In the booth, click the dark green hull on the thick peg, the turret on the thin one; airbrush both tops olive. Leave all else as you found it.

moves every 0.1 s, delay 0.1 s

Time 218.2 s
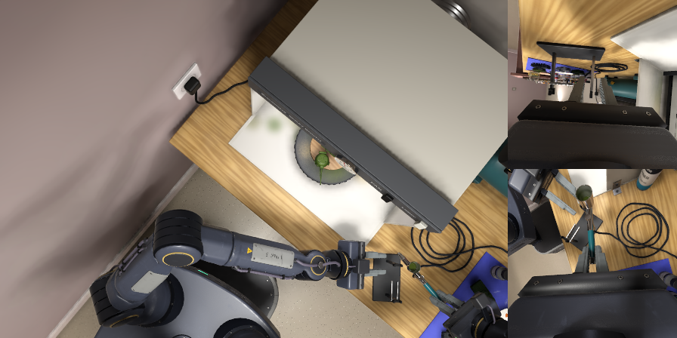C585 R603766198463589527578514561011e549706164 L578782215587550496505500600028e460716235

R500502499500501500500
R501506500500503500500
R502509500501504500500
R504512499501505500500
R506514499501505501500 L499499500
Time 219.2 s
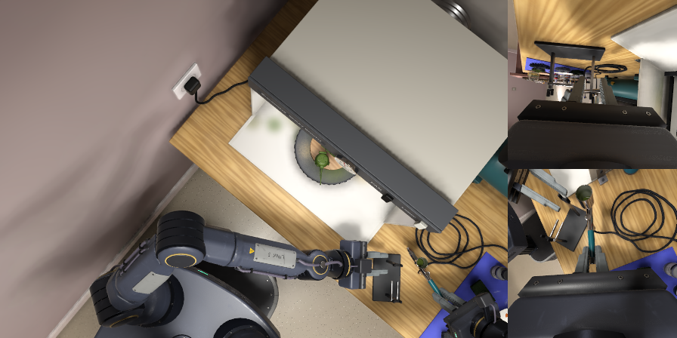C585 R610775198466588534586514549011e553710165 L580783215587550496505500600028e462717234

R513503500501505500500 L513507499499500500500
R511502500501504500500 L511506499
R509502501501504500500 L508504500
R505501501500503500500 L505502500
R503500500 L502501500
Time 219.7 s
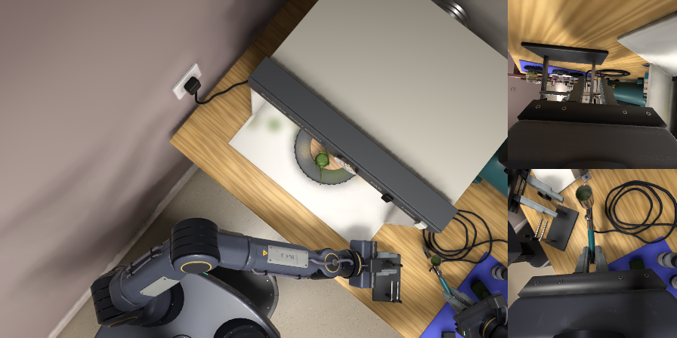C585 R617778198469587538590514542011e558714166 L587787215586550495505500600028e468720231

R501499500500501499500 L500500499
hold
hold
L499500500500500500472
hold
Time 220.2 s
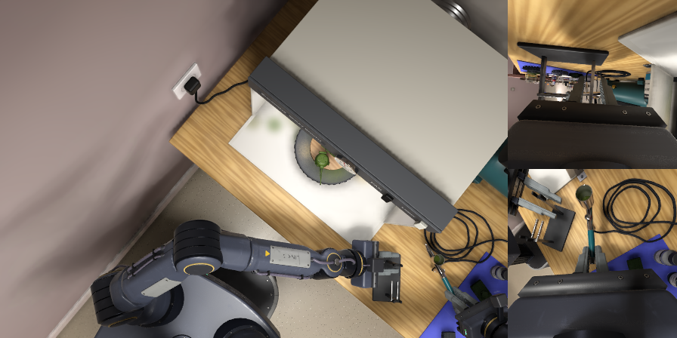C585 R618778199470588538591514540011e558715166 L588787215586550496505500600028e469721230

hold
hold
hold
hold
hold
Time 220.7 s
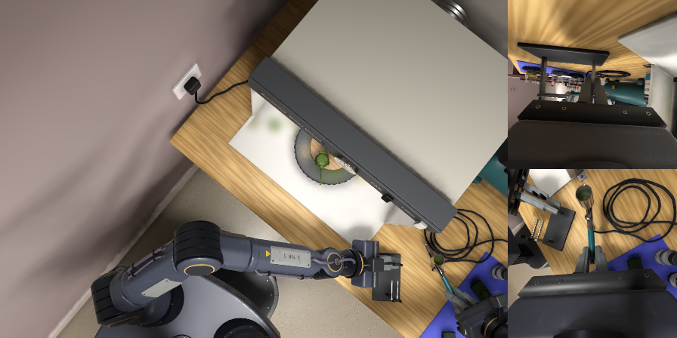C585 R618778199470588538591514540011e558715166 L588788215586550496505500600006e469721230

hold
hold
hold
hold
hold
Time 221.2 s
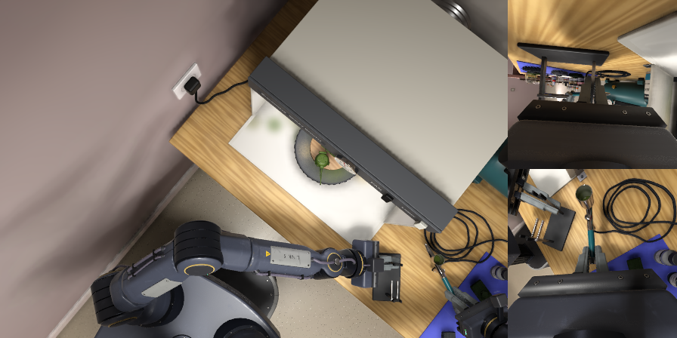C585 R618778199470588538591514540011e558715166 L588788215586550496505500600005e469721230

hold
hold
hold
hold
hold
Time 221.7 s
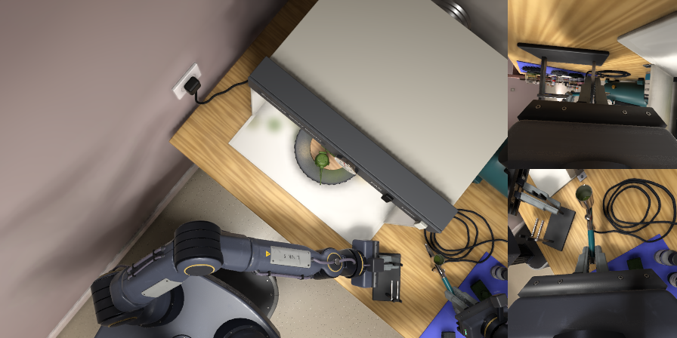C585 R618778199470588538591514540011e558715166 L588788215586550496505500600005e469721230

hold
L498499499
hold
hold
hold
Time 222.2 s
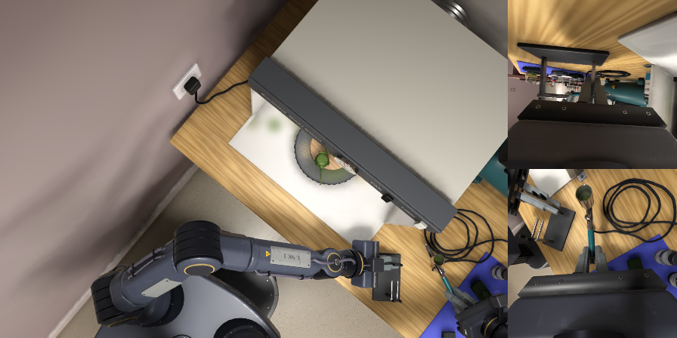C585 R618778199470588538591514540011e558715166 L588788215586550496505500600005e469721230

hold
hold
hold
hold
hold
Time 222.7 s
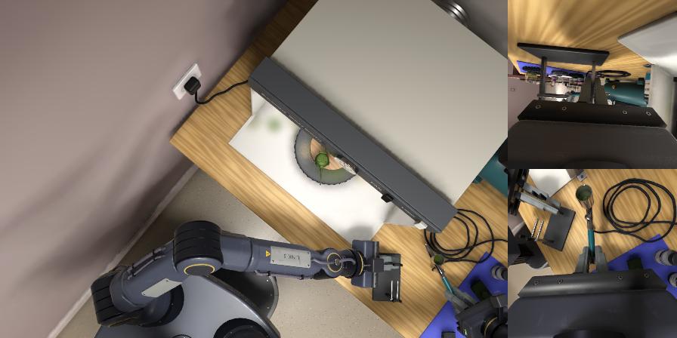C585 R618778199470588538591514540011e558715166 L588788215586550496505500600005e469721230

hold
hold
hold
hold
L499498500
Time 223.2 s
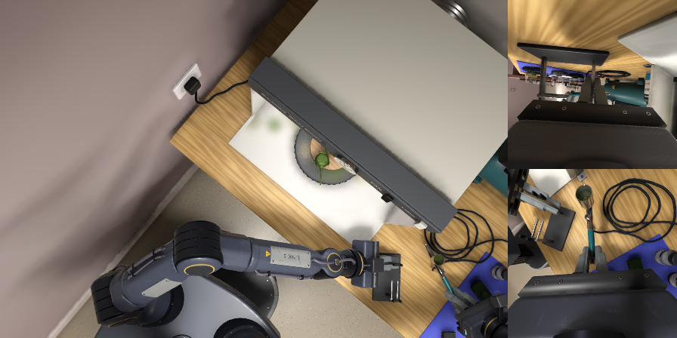C585 R618778199470588538591514540011e558715166 L588788215586550496505500600005e469721230

L499497500500499500500
L500496499500497500500e501501501
L500496499500494500500e502504504
L502497500499490500500e505505500
L504497500499486499500
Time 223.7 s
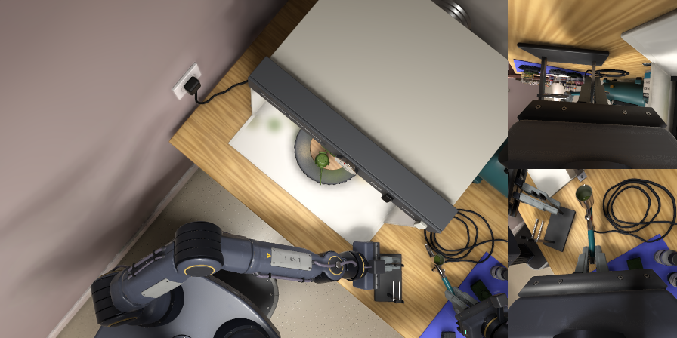C585 R618778199470588538591514540011e558715166 L589787215586551500500500600005e470721230

L504497500500484499500
L504498500500483500500
L504498500500483500500
L504498500500483500500
R498497500501499500500 L504499500499483500500
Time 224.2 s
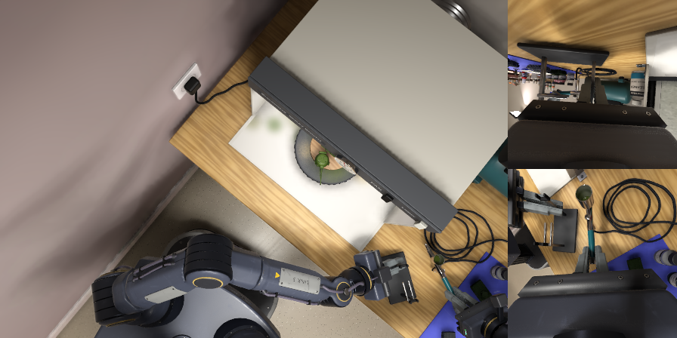C585 R618778199470588538591514540011e558715166 L592786215583550525471500596005e475723222

R498496500501497501500 L504498500499483499500
R497493501502494501500 L503499500500483499500
R496491502502491501500 L503499500500484500500
R494488502503488501500 L502499499500486500500
R492488503503486502500 L501499499500489499500
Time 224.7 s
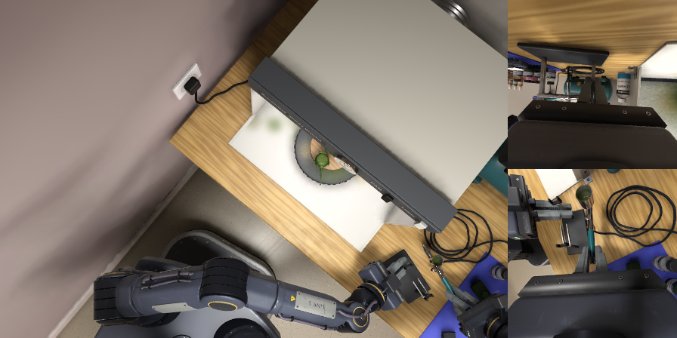C585 R617776199466586537587514548011e560716166 L594787216571551549443500582005e483728210

R491489503503486502500 L500500499500492499500
R492492503502489502500 L500501500500495500500
R493494502502493501500 L500501500
R495496501501496501500 L499500499500499499500
hold
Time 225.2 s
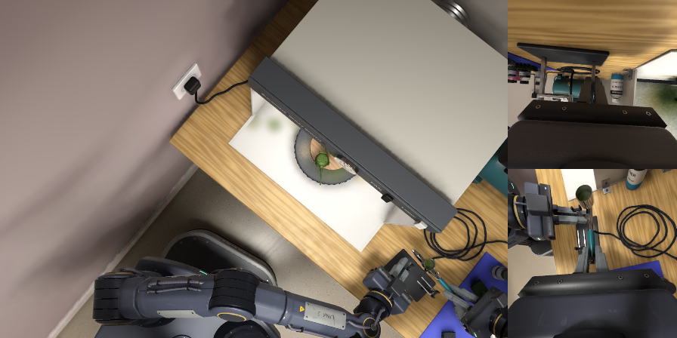C585 R614772201456584532574514566011e562719167 L595787216564550558432500574005e487733205

hold
hold
hold
hold
hold
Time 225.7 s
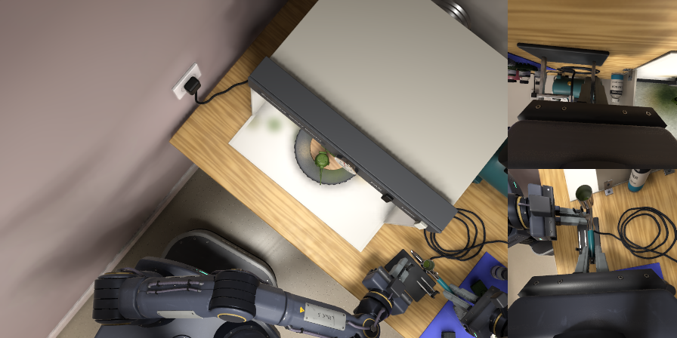C585 R613771201455584532573514567011e562720167 L595787215564550559432500573005e487733205

hold
hold
hold
hold
hold
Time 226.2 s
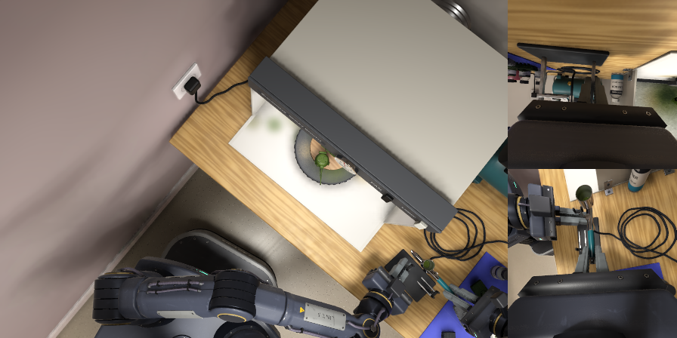C585 R613771201455584532573514567011e562720167 L595787215564550559432500573005e487733205

hold
hold
hold
hold
hold
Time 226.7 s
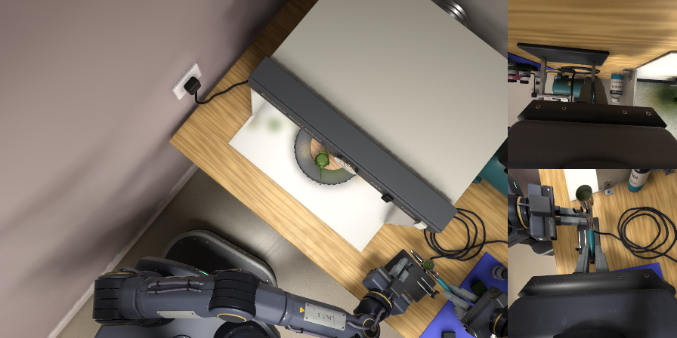C585 R613771201455584532573514567011e562720167 L595787215564550559432500573005e487733205

hold
hold
hold
hold
hold
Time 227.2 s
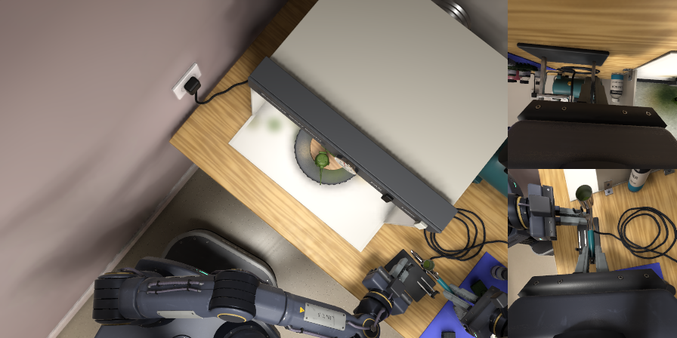C585 R613771201455584532573514567011e562720167 L595787215564550559432500573005e487733205

hold
hold
hold
hold
hold
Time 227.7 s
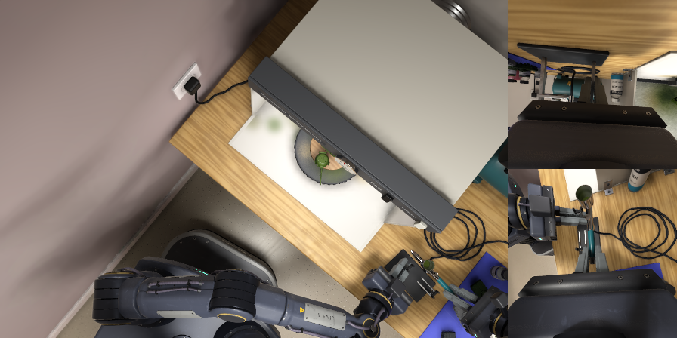C585 R613771201455584532573514567011e562720167 L595787215564550559432500573005e487733205

hold
hold
hold
hold
hold
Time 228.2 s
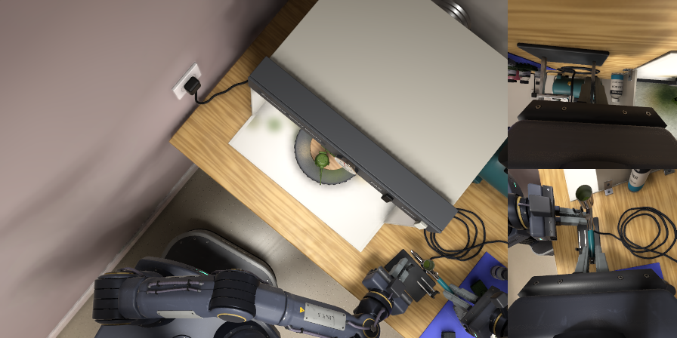C585 R613771201455584532573514567011e562720167 L595787215564550559432500573005e487733205

hold
hold
hold
hold
hold
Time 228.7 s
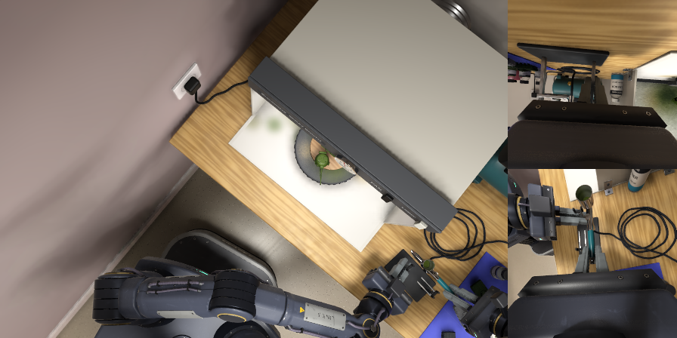C585 R613771201455584532573514567011e562720167 L595787215564550559432500573005e487733205

hold
hold
hold
hold
hold
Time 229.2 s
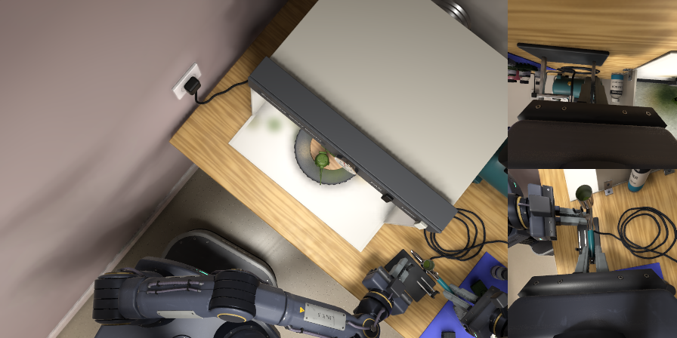C585 R613771201455584532573514567011e562720167 L595787215564550559432500573005e487733205

hold
hold
hold
hold
hold
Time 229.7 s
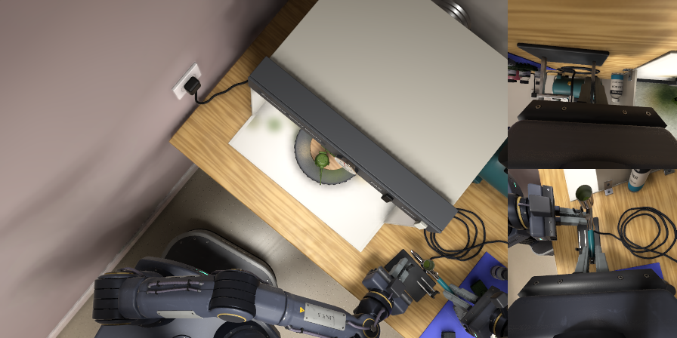C585 R613771201455584532573514567011e562720167 L595787215564550559432500573005e487733205

hold
hold
hold
hold
hold
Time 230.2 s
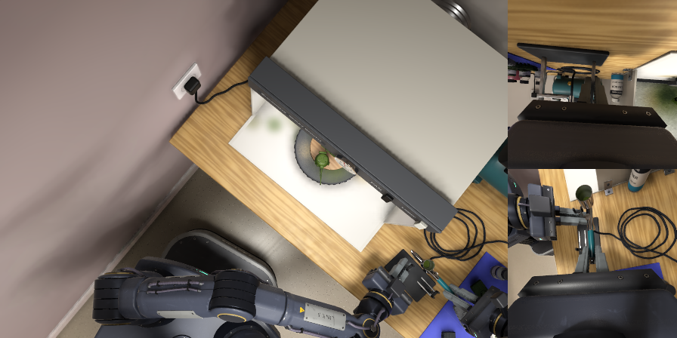C585 R613771201455584532573514567011e562720167 L595787215564550559432500573005e487733205

hold
hold
hold
hold
hold
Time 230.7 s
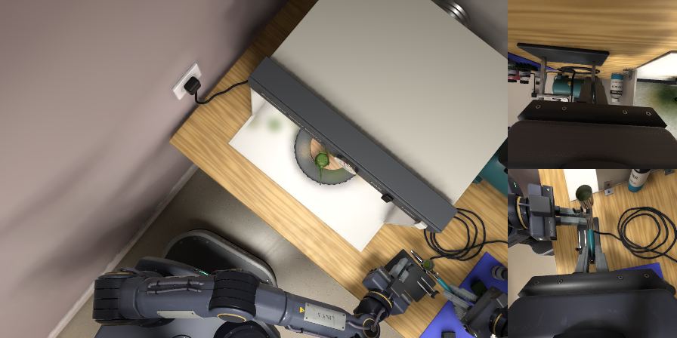C585 R613771201455584532573514567011e562720167 L595787215564550559432500573005e487733205

hold
hold
hold
hold
hold
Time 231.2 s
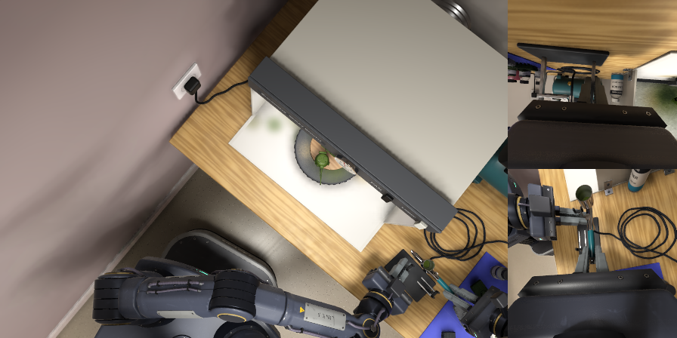C585 R613771201455584532573514567011e562720167 L595787215564550559432500573005e487733205

hold
hold
hold
R496499499 L499500500
R494498499 L499501500
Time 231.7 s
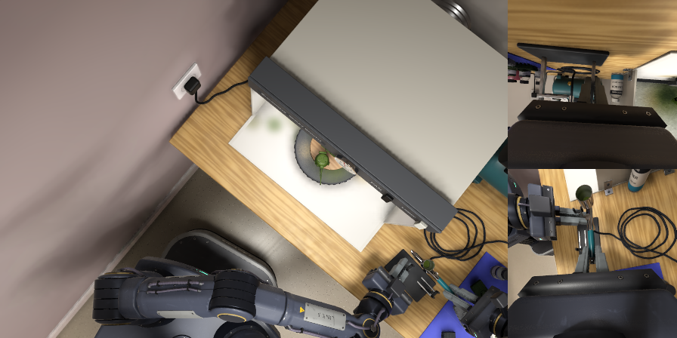C585 R613771201455584532573514567011e562720167 L595787215564550559432500573005e487733205

R492498498
R490499497500499499500
R489498496
R490498495
R491499493
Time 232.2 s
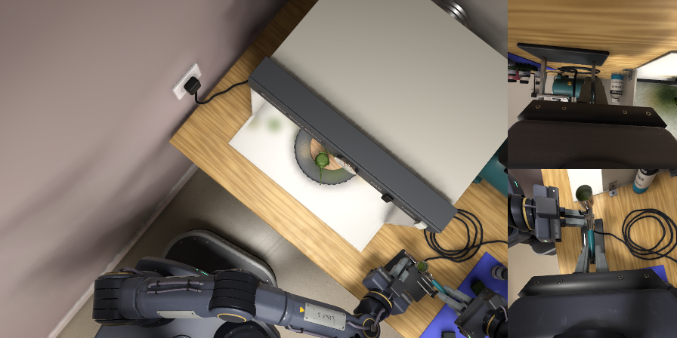C585 R610771200456584531573513567011e559715166 L595787216564550559432500573005e487733205

R493500493
R497500494501500501500
R500500495
R502501496501500501500
R502502496
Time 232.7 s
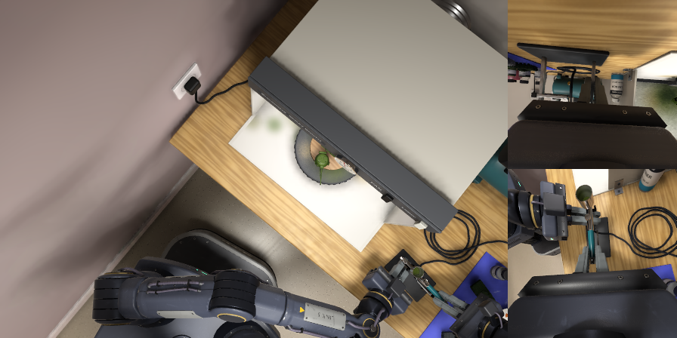C585 R608772196455583532573513567011e557713164 L595787216564550559432500573005e487733205

R502503495
R502503495501500501500
R502503496
R501504497501500501500
R500504498501500501500
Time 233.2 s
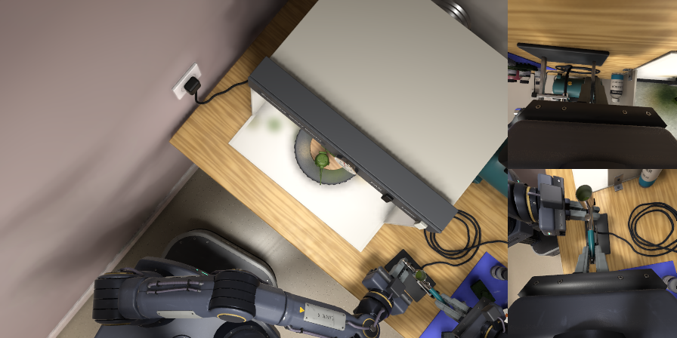C585 R610774195454582533573513567011e559715164 L595787215564550559432500573005e487733205

R500504498
R499502499501499501500
R499501500501500501510
R498500500500500500505
hold
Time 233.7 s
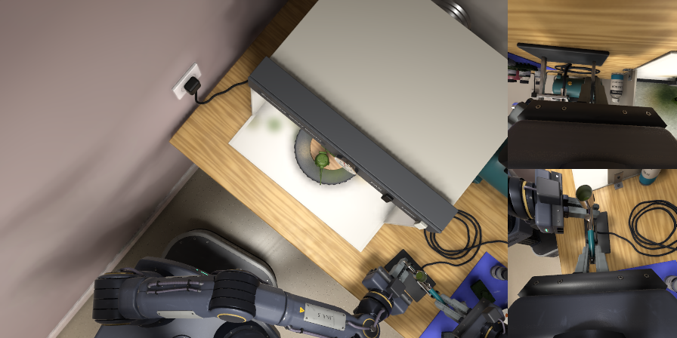C585 R610776194453581535573514567011e561716164 L595787215564550559432500573005e487733205

hold
hold
hold
hold
hold
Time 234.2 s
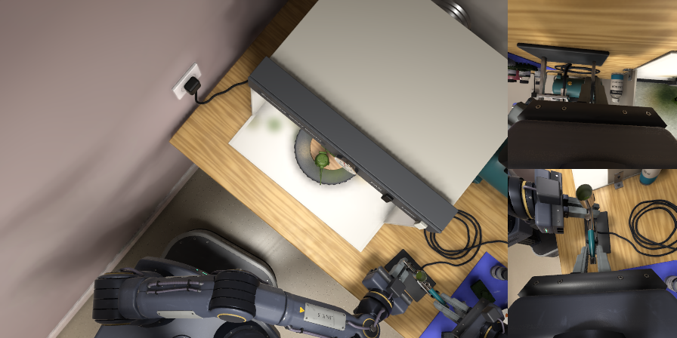C585 R610776194453581534573514567016e560716164 L595787216564550559432500573005e487733205

hold
hold
hold
hold
hold
